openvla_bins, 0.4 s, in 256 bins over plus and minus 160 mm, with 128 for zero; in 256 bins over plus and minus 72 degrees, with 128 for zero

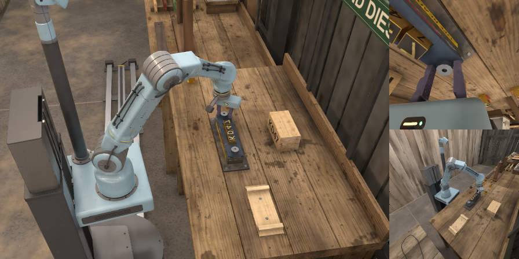R 103 -68 1562, -1 73 69, -95 -23 23, 36. Base. Camera 1084, 0 -73 -68

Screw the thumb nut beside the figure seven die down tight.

129 135 120 128 69 73 128 128 128 128
